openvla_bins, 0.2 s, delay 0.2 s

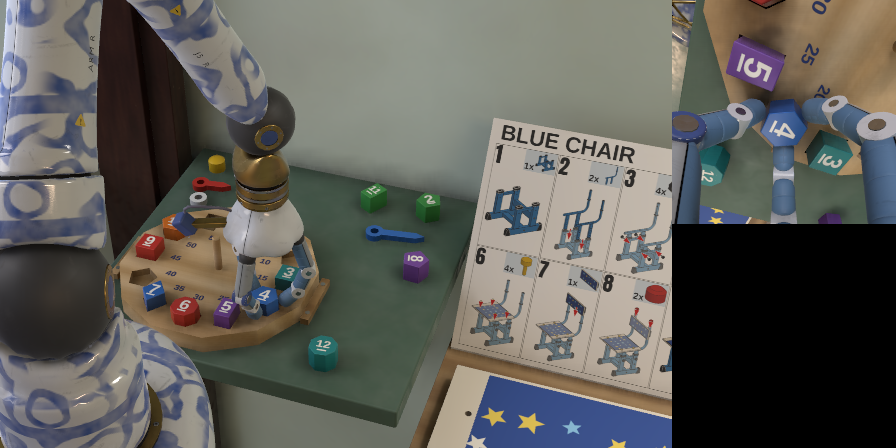R -86 87 1341, -2 79 61, 43 -55 72, 32, tips 0 -25 146, 21 12 147, -21 12 147. Base. Camera 935, 0 -79 -62

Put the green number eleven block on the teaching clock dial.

128 127 127 128 128 128 70 128 128 128 128 128 128 128 128 128 128 128 128
